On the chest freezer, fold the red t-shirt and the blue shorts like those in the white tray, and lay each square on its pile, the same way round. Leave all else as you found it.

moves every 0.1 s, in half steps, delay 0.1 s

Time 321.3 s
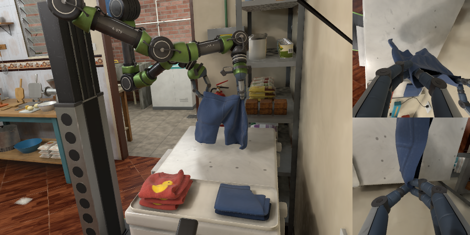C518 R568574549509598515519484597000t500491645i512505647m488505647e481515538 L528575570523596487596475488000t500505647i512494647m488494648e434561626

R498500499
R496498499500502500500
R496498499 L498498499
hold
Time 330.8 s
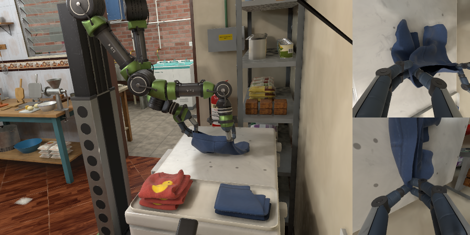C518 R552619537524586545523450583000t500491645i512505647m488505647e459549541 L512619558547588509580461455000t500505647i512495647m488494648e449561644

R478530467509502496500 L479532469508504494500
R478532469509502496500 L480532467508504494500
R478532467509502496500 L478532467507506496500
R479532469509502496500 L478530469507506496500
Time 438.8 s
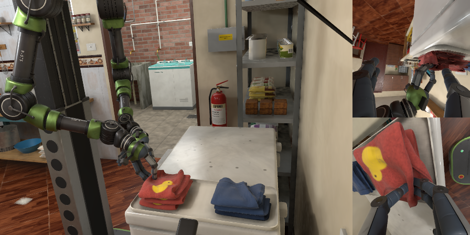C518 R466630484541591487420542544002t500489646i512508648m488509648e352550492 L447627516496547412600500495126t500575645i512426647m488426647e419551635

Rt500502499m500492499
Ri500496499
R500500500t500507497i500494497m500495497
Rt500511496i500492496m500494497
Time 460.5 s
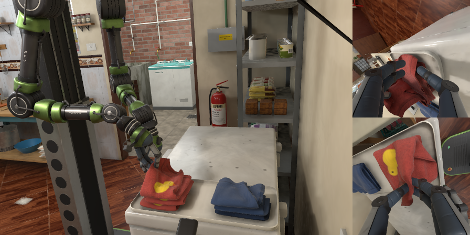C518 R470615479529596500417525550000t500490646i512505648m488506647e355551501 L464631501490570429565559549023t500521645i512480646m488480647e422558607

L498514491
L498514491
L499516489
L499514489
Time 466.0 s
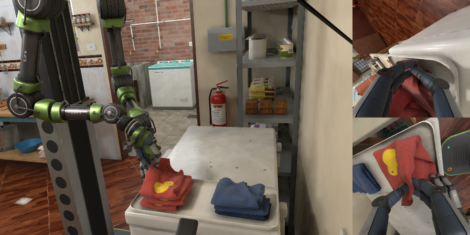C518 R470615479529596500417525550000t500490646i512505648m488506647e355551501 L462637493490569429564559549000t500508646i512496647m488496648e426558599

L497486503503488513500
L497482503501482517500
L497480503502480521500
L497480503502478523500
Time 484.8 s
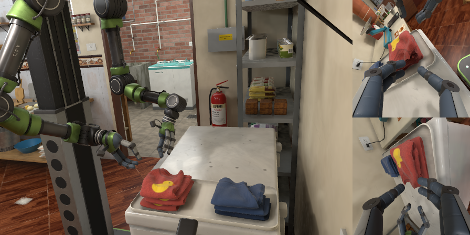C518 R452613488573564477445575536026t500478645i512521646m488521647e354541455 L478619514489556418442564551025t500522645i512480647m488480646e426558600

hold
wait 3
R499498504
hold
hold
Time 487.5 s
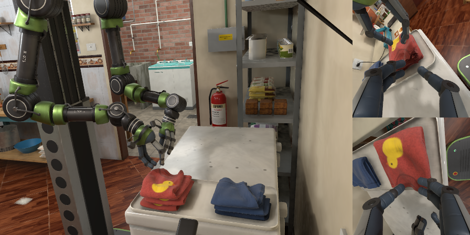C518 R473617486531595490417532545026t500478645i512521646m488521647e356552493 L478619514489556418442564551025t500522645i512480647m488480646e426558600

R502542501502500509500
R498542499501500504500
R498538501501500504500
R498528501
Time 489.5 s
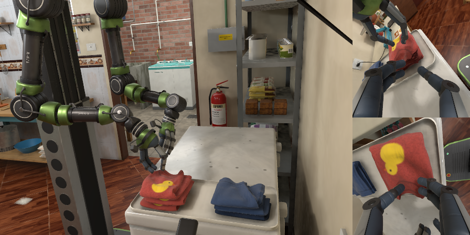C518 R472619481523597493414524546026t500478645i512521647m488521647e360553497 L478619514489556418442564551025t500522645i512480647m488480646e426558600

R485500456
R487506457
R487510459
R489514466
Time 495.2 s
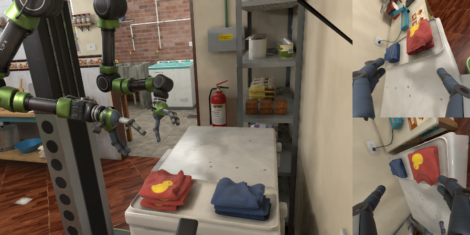C518 R454589478567571478439570538109t500436646i512562647m488563647e326532493 L482600530524558422434569531109t500564646i512437647m488437647e407556612

R485478508494500484500 L505476520501486496500
R485478508496500484500 L505474520501486496500
R485478508496500484500 L505478520501486496500
R486480506496500486500 L503478519501488496500
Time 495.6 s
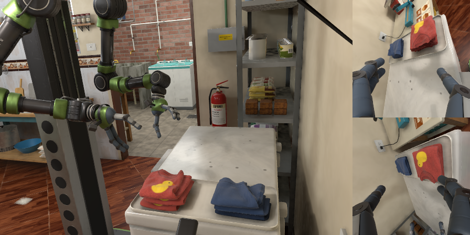C518 R452585479573564476446576536109t500436646i512562647m488563647e325529479 L483596533531558424433570526109t500564646i512437647m488437647e403555613

R486482504495500488500 L504482516501488496500
R491486504496500491500 L503486513
R493490504 L504490509501494498500
R497494503499500496500 L502492507
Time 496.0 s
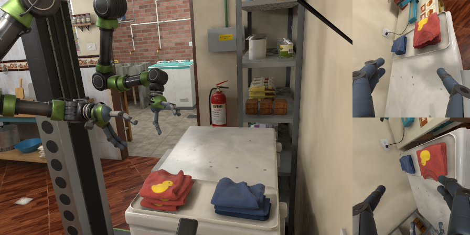C518 R450582480577558475451580534109t500436646i512562647m488563647e330527462 L483593536536558427433571522109t500564646i512437647m488437647e400554615

hold
R499498502
hold
L499500502
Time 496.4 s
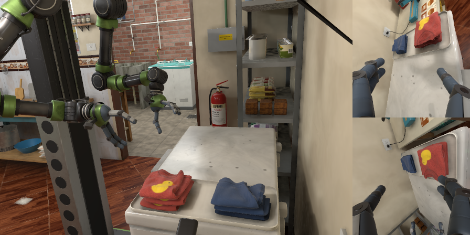C518 R449582480578557475452581534109t500436646i512562647m488563647e333527457 L484593536537558427433571522109t500564646i512437647m488437647e400554615

hold
hold
hold
hold
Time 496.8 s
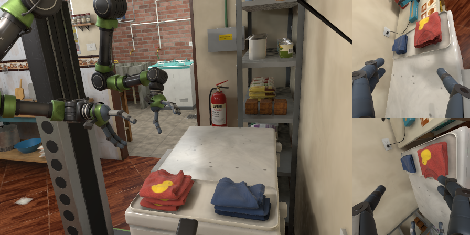C518 R449582480578557475452581534109t500436646i512562647m488563647e333527456 L483593536537557427433571522109t500564646i512437647m488437647e399554615

hold
hold
hold
hold
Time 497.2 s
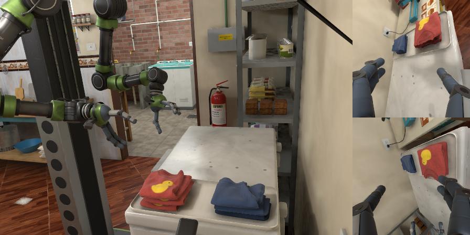C518 R449582480578557475452581534109t500436646i512562647m488563647e333527456 L483593536537557427433571522109t500564646i512437647m488437647e399554615

done
